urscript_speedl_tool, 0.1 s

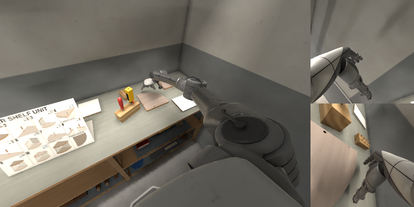R -64 623 799, -3 91 41, -100 -3 1, 73, tips 9 -10 133, 17 112 134, 7 47 80, -11 44 71. L -735 121 144, -64 65 40, 39 73 -56, 104, tips 9 10 133, 25 -112 135, 7 -113 135, -11 -113 131. Base. Head -33 45. Camera 676, 0 71 70, 100 0 0

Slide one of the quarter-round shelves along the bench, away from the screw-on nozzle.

speedl(in_tool([0.043, -0.002, 0.105, 0.00, 0.00, 0.00]), a=5) # right
rq_move(75) # right
set_thumb([0.000, 0.000, 0.000]) # right
set_index([0.000, 0.000, 0.000]) # right
set_middle([0.000, 0.000, 0.000]) # right
set_ring([0.000, 0.000, 0.000]) # right
speedl(in_tool([0.000, 0.000, 0.000, 0.00, 0.00, 0.00]), a=5) # left
rq_move(0) # left
set_thumb([0.000, 0.000, 0.000]) # left
set_index([0.000, 0.000, 0.000]) # left
set_middle([0.000, 0.000, 0.000]) # left
set_ring([0.000, 0.000, 0.000]) # left
set_base([0.000, 0.000, 0.00])
set_head([0.00, 0.00])
